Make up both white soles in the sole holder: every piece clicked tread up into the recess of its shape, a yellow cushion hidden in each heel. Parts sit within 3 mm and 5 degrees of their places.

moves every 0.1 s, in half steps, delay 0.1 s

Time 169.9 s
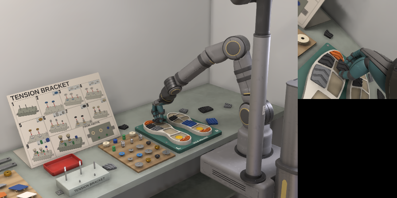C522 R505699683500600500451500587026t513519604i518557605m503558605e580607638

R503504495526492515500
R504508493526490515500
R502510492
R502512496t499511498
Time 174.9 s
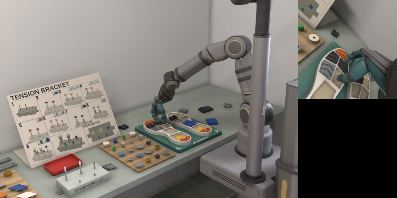C522 R504697679507599489446513583050t512508605i518571606m503571606e582607640

R375486553512476508500e439556572
R366498558511474510500
R367508559511476510500
R385518550511478510500
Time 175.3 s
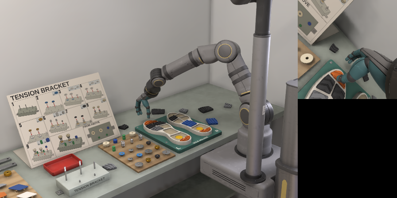C522 R485694687504600495435506576052t512507605i518572606m503572606e574614649

R413528539509484509500
R443530525
R470520514504494504500
hold
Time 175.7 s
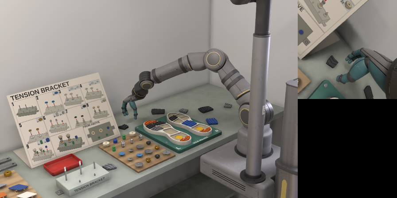C522 R472698693501600499429501571052t512507605i518572606m503572606e564625656

R496502503
hold
hold
hold
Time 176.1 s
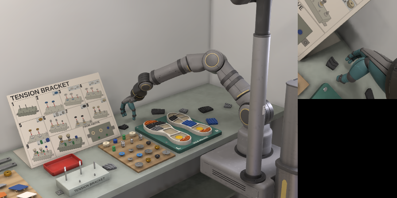C522 R470699693500600500428500570052t512507605i518572606m503572606e563626656

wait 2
R486512497497498501500
R471528492
R462542486
R464546482
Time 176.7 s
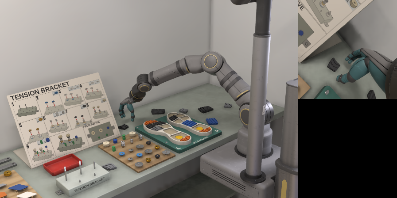C522 R468702692500600499428500569052t512507605i518572606m503572606e561628657

R477546484
R489542490
R496530496
hold
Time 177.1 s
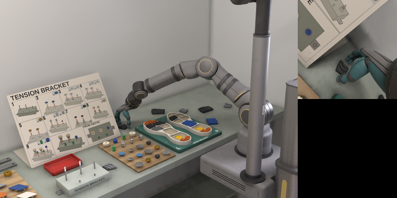C522 R464709690500600499428501569052t512507605i518572606m503572606e556633656

hold
hold
R502498501t500503500i500498500m500497500
R502496501t500508500i500493500m500491500
Rt500512500i500489500m500488500
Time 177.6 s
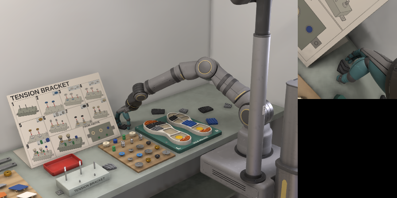C522 R464710690500600500428500569050t512508605i518571606m503570605e556633656

Rt500511500i500489500m500488500
Rt500511500i500487500m500489500
Rt500501500i500498500m500497500
Rt501504499i500497499m500500499
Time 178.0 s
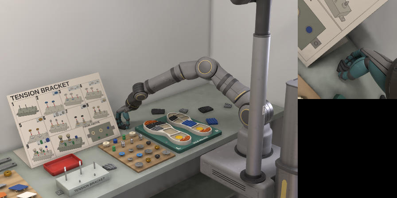C522 R464709690500600499428500569030t512516605i518560606m503558606e556633656

Rt501509497i500496498m500500498
Rt501513497i500493498m500498498
Rt501511498m500497499
Rt501511498i499492498m500495499
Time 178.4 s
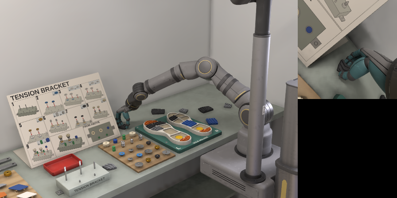C522 R464709690500600499428500569029t513518604i518560605m503559605e556633656

hold
hold
R504478502500502500500
R511460505500508500500
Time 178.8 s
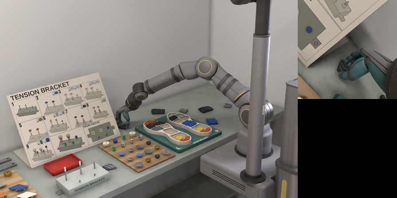C522 R464709690500600499428500569029t513518604i517560605m503558605e556633656

R538446522500526500500
R571446540500548500500e535452484
R605454558500572500500e542444479
R629460565500586500500
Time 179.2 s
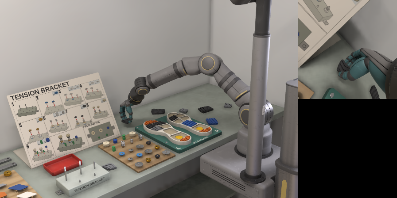C522 R470702693500600499439500579029t513518604i517560605m503558605e558629654

R643470568499596497500
R648474566499600497500
R651482560499602497500
R651486556501602498500
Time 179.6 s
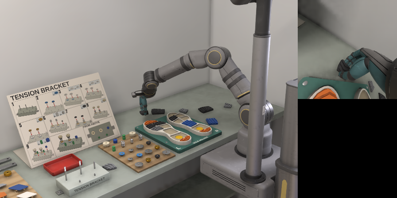C522 R491697703499600499484501599029t513518604i517560605m503558605e565620651

R652490550501602498500
R653492543501600498500
R654496537499600497500
R655502531499600497500e525494513
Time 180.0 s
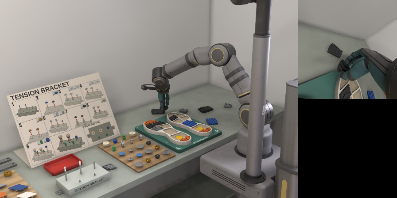C522 R514696711499600500537501593029t513518604i517560605m503558605e569617649

R656508523499602497500
R657516517499600497500t500511498m501497499
R649526510499596497500
R635538503499586497500
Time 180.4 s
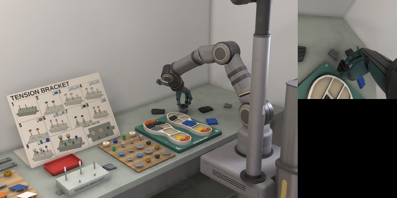C522 R538697715499600500579501562029t513518604i517560605m503558605e573616650

R604548499498566499500
R571550498498544499500
R539540497498524499500
hold
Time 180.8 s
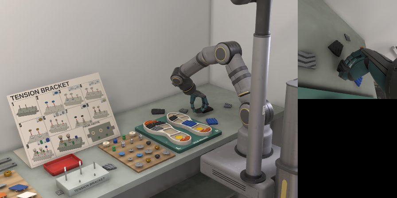C522 R554704715499600499595501531029t512518604i517560605m504559605e575617653

hold
hold
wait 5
R500508500
R500514500503500499500
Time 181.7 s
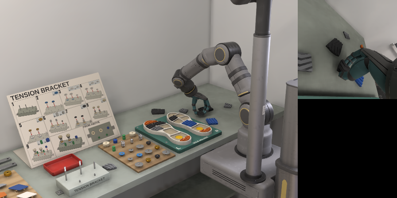C522 R555706715500600499596501528029t512518604i517560605m504559605e574618655

R500520500
R500518500
R502514501
R502508501
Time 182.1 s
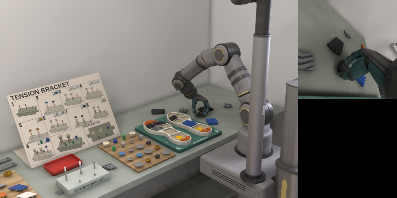C522 R555708715500600500596500528029t512518604i517560605m504559605e574618655

R502504501
hold
hold
hold
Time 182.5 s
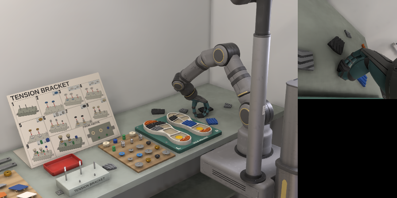C522 R555710715500600500596500528029t512518604i517560605m504559605e573619656

Rt500506499i500496499m500498499
Rt500501500i500499500m500499500
Rt500499500i500501500m500501500
Rt500499500i500502500m500502500
Rt500498500i500502500m500503500
Rt500497500i500503500m500503500
Rt500492500i500508500m500509500
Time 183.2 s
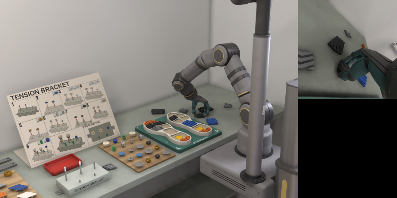C522 R555710715500600500596500528033t512515605i518562605m504561605e573619656

Rt501492500i500509500m500510500
hold
hold
Rt500499500
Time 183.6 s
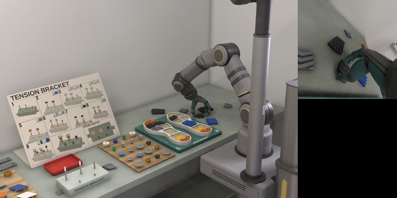C522 R555710715500600500596500528050t513508605i518571605m504570605e573619656

hold
R500488500
R500466500
R499448502500488500500
R501440503500464500500
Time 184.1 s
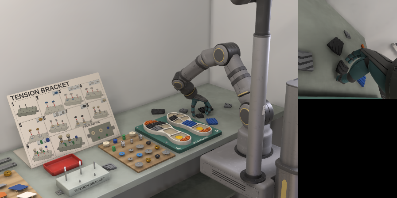C522 R555707714500600500596500528052t513507605i518571605m504572605e574618655

R502448505500436500500
R501460507500414500500
R501472507500402500500
R499480506500398500500
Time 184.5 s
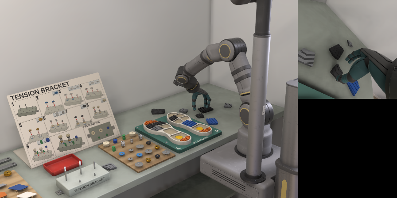C522 R555699715500600500582500557052t513507605i518571605m504572605e578612649

R501484507500396500500
R501486507500394500500
R501490507500394500500
R502492505500394500500
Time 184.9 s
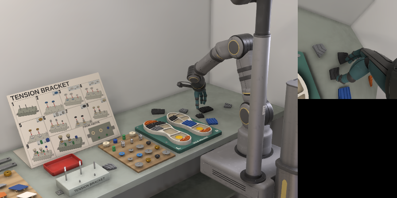C522 R555697716500600500539500592052t513507605i518571605m504572605e585606640

R502494505500400500500
R502494505500406500500
R501494507502414501500e543498504
R500496509502420501500
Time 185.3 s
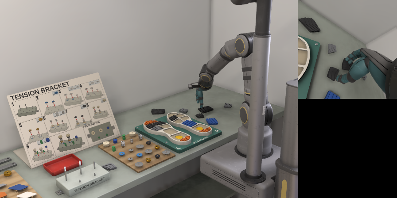C522 R555696717500600499486501599052t513507605i518571605m504572605e591604635

R502496510502422501500
R500496509502420501500
R500496509501412503500
R499494511501404503500
